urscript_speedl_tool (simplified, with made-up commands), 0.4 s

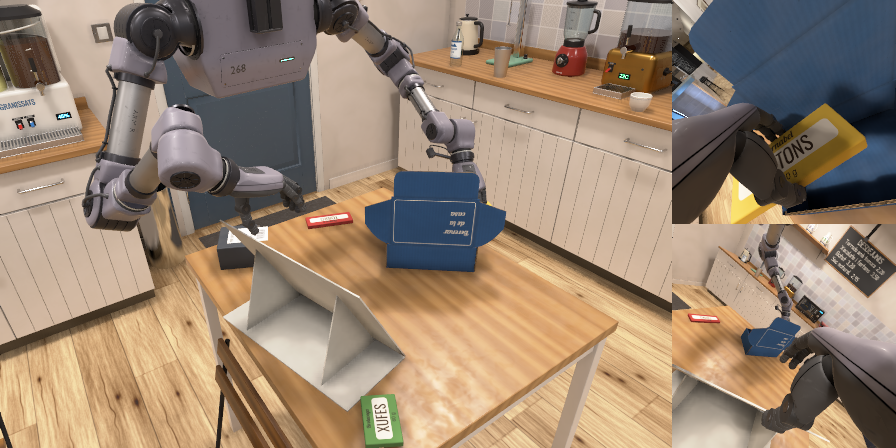R -138 448 793, 19 97 17, 72 -26 64, 70, tips 15 5 124, 24 89 125, 5 89 125, -15 89 122, -37 88 109. L 321 676 1178, 1 100 0, -14 0 99, 66, tips 15 -6 124, 24 -87 125, 5 -87 126, -14 -88 122, -37 -88 109. Base. Camera 810, -2 51 86, 100 4 0

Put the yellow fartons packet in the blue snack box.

right: speedl(in_tool([0.000, 0.000, 0.000, 0.00, 0.00, 0.00]), a=5)
right: rq_move(71)
right: set_thumb([0.000, 0.000, 0.000])
right: set_index([0.000, 0.000, 0.000])
right: set_middle([0.000, 0.000, 0.000])
right: set_ring([0.000, 0.000, 0.000])
right: set_little([0.000, 0.000, 0.000])
left: speedl(in_tool([0.176, 0.009, 0.096, 0.00, -0.01, 0.55]), a=5)
left: rq_move(118)
left: set_thumb([0.000, 0.000, 0.000])
left: set_index([0.000, 0.000, 0.000])
left: set_middle([0.000, 0.000, 0.000])
left: set_ring([0.000, 0.000, 0.000])
left: set_little([0.000, 0.000, 0.000])
set_base([0.000, 0.000, 0.000])
